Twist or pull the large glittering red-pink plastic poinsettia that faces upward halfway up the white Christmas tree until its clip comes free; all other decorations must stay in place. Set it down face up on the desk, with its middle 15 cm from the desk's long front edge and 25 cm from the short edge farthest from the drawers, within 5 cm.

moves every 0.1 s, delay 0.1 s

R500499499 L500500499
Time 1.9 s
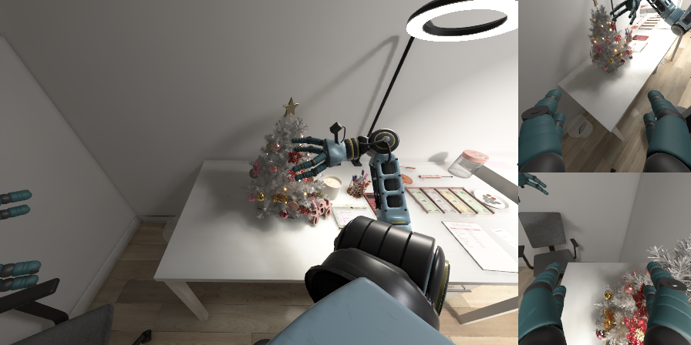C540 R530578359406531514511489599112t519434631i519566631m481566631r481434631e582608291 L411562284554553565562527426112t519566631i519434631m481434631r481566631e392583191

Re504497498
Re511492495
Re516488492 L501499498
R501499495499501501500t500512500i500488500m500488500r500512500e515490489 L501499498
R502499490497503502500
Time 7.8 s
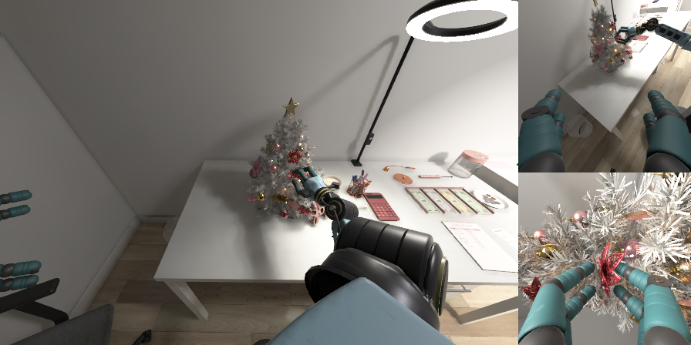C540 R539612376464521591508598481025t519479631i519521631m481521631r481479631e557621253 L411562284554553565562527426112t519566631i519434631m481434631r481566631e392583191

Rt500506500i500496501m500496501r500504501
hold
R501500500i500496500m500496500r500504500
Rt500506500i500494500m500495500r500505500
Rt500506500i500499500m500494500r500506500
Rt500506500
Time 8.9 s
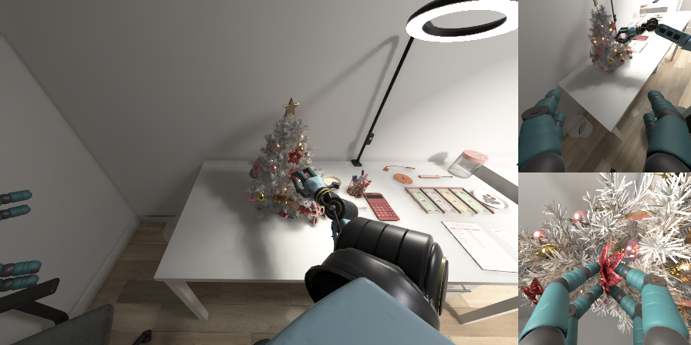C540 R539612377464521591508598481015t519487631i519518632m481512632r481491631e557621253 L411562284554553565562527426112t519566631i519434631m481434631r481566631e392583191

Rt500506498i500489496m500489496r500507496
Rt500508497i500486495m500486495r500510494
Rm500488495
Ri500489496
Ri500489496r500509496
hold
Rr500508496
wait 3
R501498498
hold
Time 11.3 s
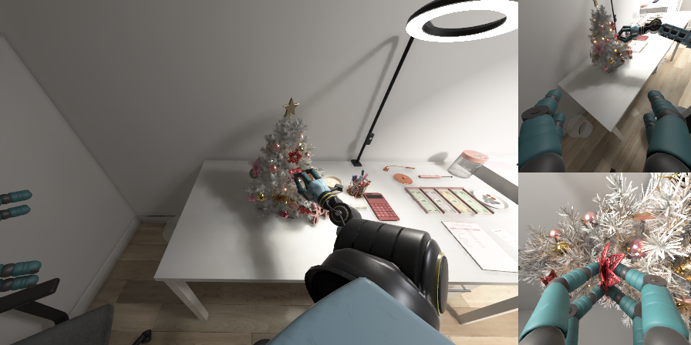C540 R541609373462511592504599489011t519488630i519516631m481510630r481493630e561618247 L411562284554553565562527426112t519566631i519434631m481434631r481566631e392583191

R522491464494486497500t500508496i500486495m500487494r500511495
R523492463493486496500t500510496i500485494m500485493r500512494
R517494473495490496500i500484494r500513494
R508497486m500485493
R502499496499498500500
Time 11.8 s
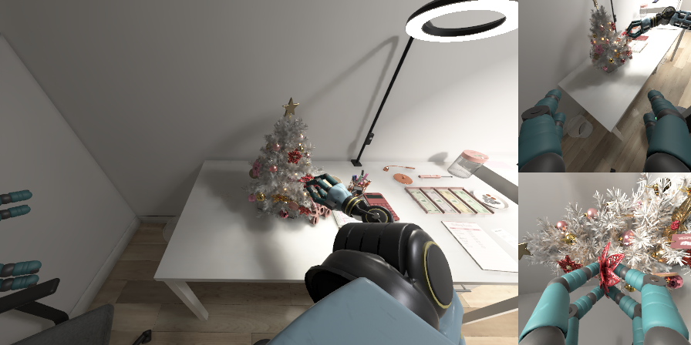C540 R549606359448520583511598483010t519489630i519515631m481509630r481493630e573607238 L411562284554553565562527426112t519566631i519434631m481434631r481566631e392583191

Rt500507497i500490496m500490496r500508496
hold
R501500498500499500500
R503500495501496501500
R504501492502492501500
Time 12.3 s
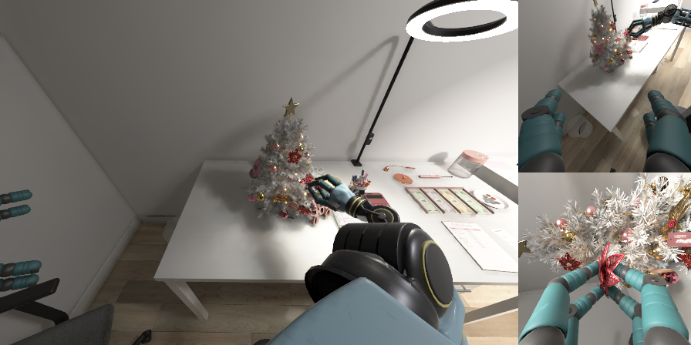C540 R549606358446521582511598483011t519488630i519515631m481509630r481493630e573607238 L411562284554553565562527426112t519566631i519434631m481434631r481566631e392583191

R501504487503487502500
R496507482503483502500
R483513476502481502500
R471519472501481501500t500509496i500487495m500487494r500511495
R458524472499483499500t500510496i500485494m500486493r500513494
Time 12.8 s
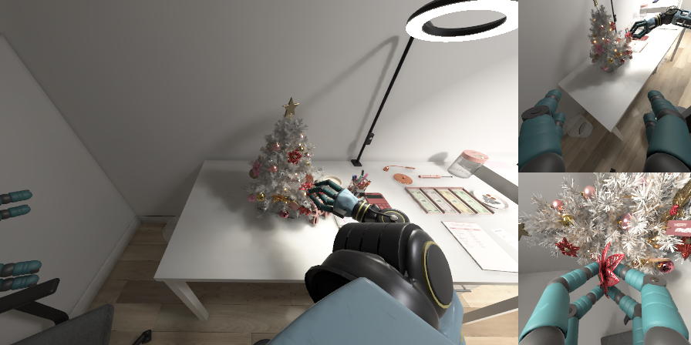C540 R547608352431517571512599488011t519488630i519515631m481509630r481493630e572607238 L411562284554553565562527426112t519566631i519434631m481434631r481566631e392583191

R451527475497486496500m500485493
R447528479496490494500
R445529483495493493500
R444529487494495493500
R444529489494496492500
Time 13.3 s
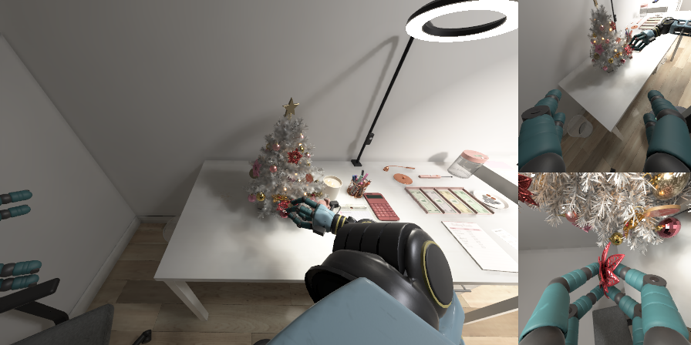C540 R526620342420523556519597487010t519489630i519515631m481509630r481493630e568608234 L411562284554553565562527426112t519566631i519434631m481434631r481566631e392583191

R444529492494497492500
R444530494495499492500
R444531497494500492500e488514513
R445532499494500491500e486517516
R446534501494501491500e484518520
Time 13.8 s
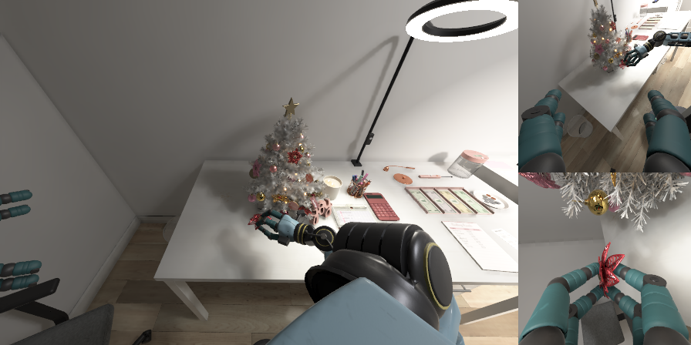C540 R502634338422536551530593480010t519489630i519515630m481509630r481493630e563611236 L411562284554553565562527426112t519566631i519434631m481434631r481566631e392583191

R448536503495501491500e477519521
R450538505495502492500e469519520
R453541506495502492500e470518522
R460541506496502493500e473514520
R470539505497502494500e477511517
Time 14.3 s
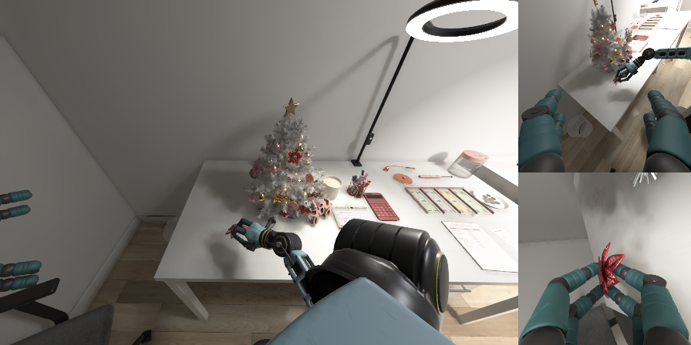C540 R479650340428549549540587472010t519489630i519515630m481509630r481493630e553619245 L411562284554553565562527426112t519566631i519434631m481434631r481566631e392583191

R481534504e482507511
R489529502498501498500
R495520501
R499513500
Rt500509497i500487495m500488495r500511496
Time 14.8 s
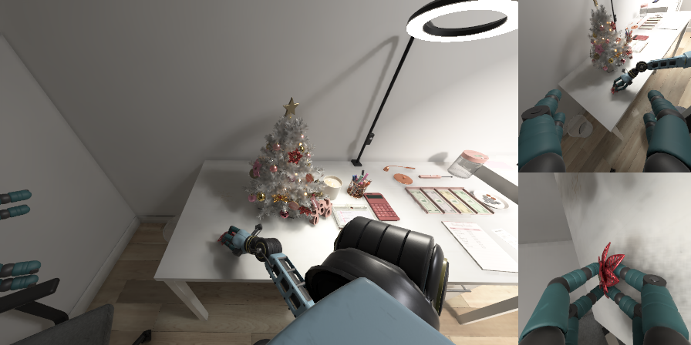C540 R470665342431554548544584469010t519489630i519515630m481509630r481493630e547622250 L411562284554553565562527426112t519566631i519434631m481434631r481566631e392583191

R501502500t500507497i500489496m500491496r500508496
hold
Rr500508496
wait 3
R501500500
hold
hold
R500500500t500504498i500495498m500495498r500504498
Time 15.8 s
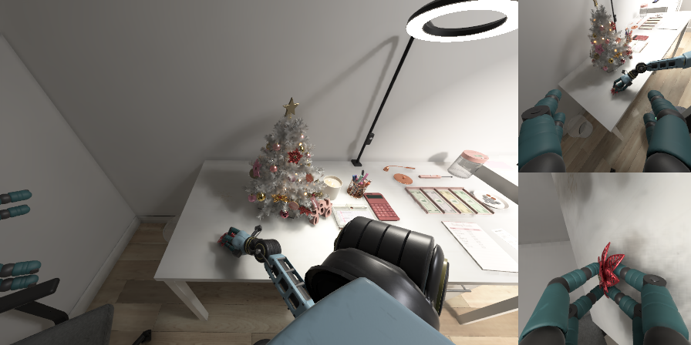C540 R470667342432555548545584468011t519488630i519515631m481509630r481493630e547623251 L411562284554553565562527426112t519566631i519434631m481434631r481566631e392583191

Rt500501500i500499500m500500501r500499500
Rt500498500i500502500m500502500r500498500
R501500500t500496500i500504500m500504500r500496500
Rt500496500i500504500m500504500r500496500
Rm500503500
Ri500499500m500505500r500493500
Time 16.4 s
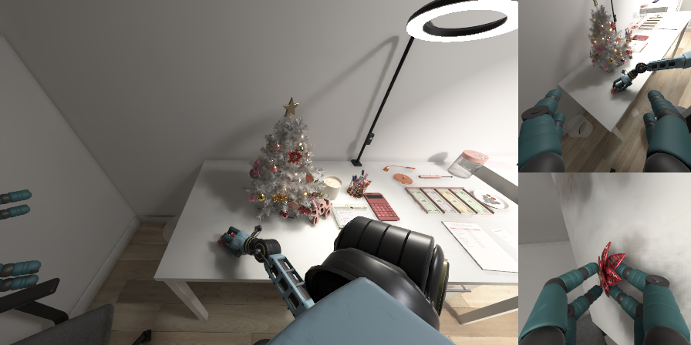C540 R470667342432555548545584468019t519484630i519519631m481513631r481489631e547623251 L411562284554553565562527426112t519566631i519434631m481434631r481566631e392583191

Rt500498500
R502500499i500498500m500504500r500495500
R504500497
R509499494r500498500
R515499490
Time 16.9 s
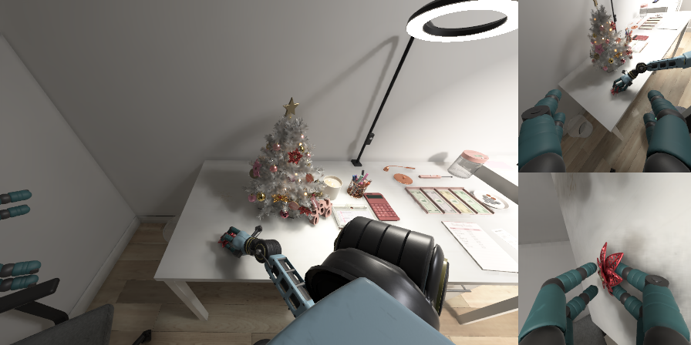C540 R470667341432555548545584468020t519482630i519518631m481518631r481482631e547623251 L411562284554553565562527426112t519566631i519434631m481434631r481566631e392583191

R521499486t500500501
R526499482
R528494480
R528488480
R524481483
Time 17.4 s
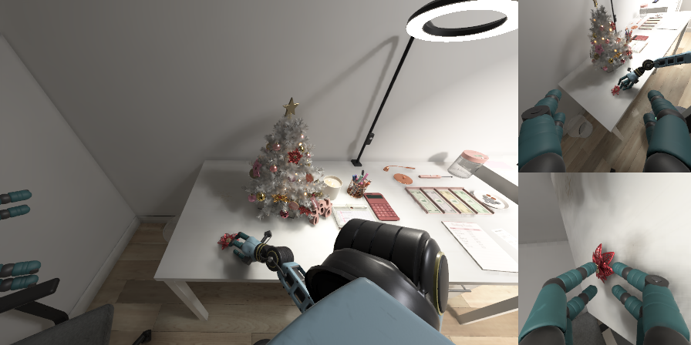C540 R480666335432555548545584468020t519482631i519518631m481518631r481481631e555619245 L411562284554553565562527426112t519566631i519434631m481434631r481566631e392583191

R518474488
R511475493
R505483497
hold
hold
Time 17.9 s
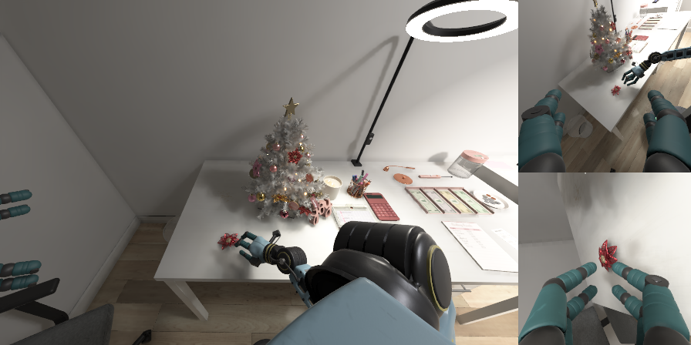C540 R486657331432555548545584468020t519482631i519518631m481518631r481481631e561614239 L411562284554553565562527426112t519566631i519434631m481434631r481566631e392583191

hold
R502489499t500494500i500506500m500506500r500495500
R503478498t500482500i500518500m500518500r500483500
R503465498t500471500i500529500m500529500r500471500e506495497
R503460498t500464500i500537500m500537500r500463500e508496499
R502460499e506498500
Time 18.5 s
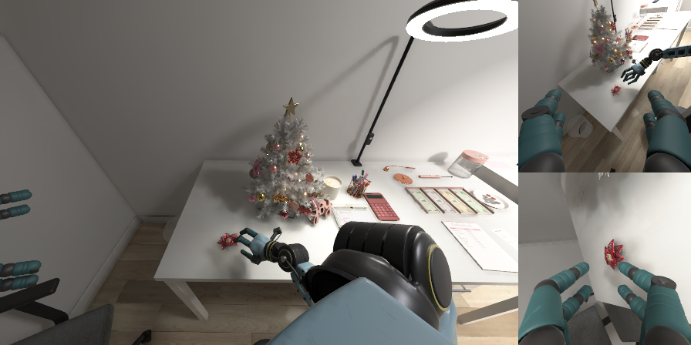C540 R487651330432555548545584468049t519467632i519531631m481532632r481469631e562613237 L411562284554553565562527426112t519566631i519434631m481434631r481566631e392583191

R502467499e501499499
R501479499t500495499
hold
R501498500
hold
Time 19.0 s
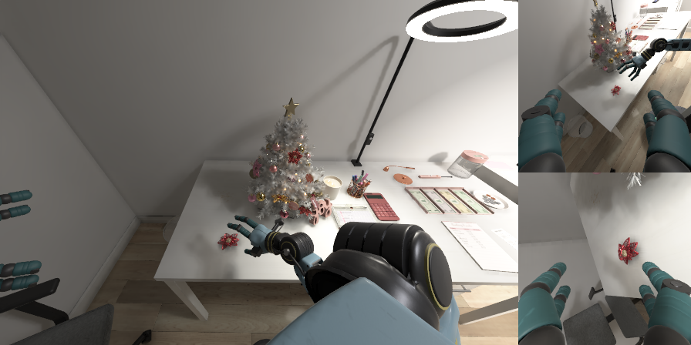C540 R487638330432555548545584468103t519440631i519559631m481560631r481441631e563612237 L411562284554553565562527426112t519566631i519434631m481434631r481566631e392583191

hold
hold
hold
hold
hold
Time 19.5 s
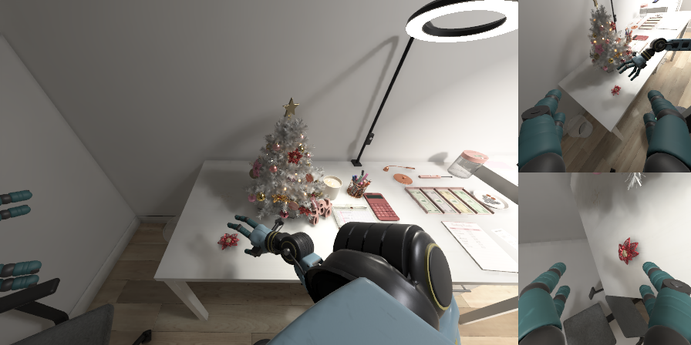C540 R487638330432555548545584468103t519440631i519560631m481560631r481440631e563612237 L411562284554553565562527426112t519566631i519434631m481434631r481566631e392583191

hold
hold
hold
hold
hold
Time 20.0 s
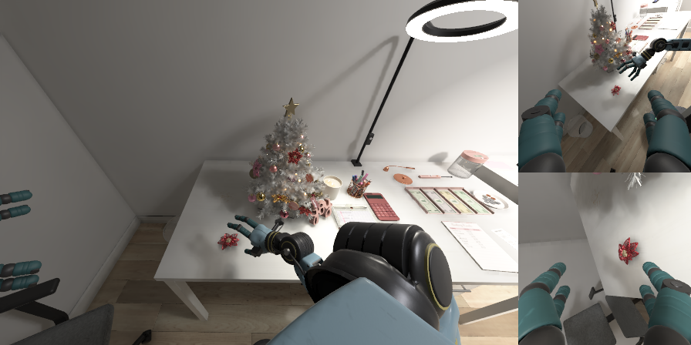C540 R487639330432555548545584468103t519440631i519560631m481560631r481440631e563612237 L411562284554553565562527426112t519566631i519434631m481434631r481566631e392583191

done
